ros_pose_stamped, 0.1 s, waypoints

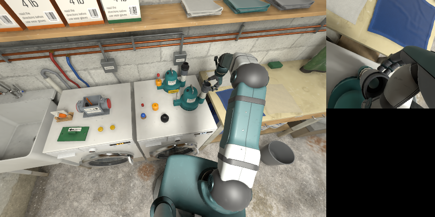R 691 46 188, -7 60 -80, 10 -79 -60, 64, tips 16 6 125, 21 86 126, 4 86 125. Base. Head 15 58. Camera 6 191 879, 51 14 -85, 26 -97 0
pose: {position: {x: 0.6906, y: 0.0461, z: 0.1885}, orientation: {x: -0.947, y: -0.059, z: 0.017, w: 0.316}}
gripper: {position: 0.0642}
thumb: {thumb_x: 0.0156, thumb_y: 0.0065, thumb_z: 0.1246}
index: {index_x: 0.0210, index_y: 0.0856, index_z: 0.1259}
middle: {middle_x: 0.0038, middle_y: 0.0857, middle_z: 0.1251}
base: {forward: 0.0000, left: 0.0000, turn_left: 0.000}
head: {pan: 0.262, tilt: 1.012}

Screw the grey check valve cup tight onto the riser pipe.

pose: {position: {x: 0.6862, y: 0.0469, z: 0.1885}, orientation: {x: -0.912, y: 0.261, z: -0.087, w: 0.304}}
gripper: {position: 0.0499}
thumb: {thumb_x: 0.0160, thumb_y: 0.0227, thumb_z: 0.1236}
index: {index_x: 0.0203, index_y: 0.0789, index_z: 0.1258}
middle: {middle_x: 0.0037, middle_y: 0.0784, middle_z: 0.1243}
head: {pan: 0.260, tilt: 1.010}
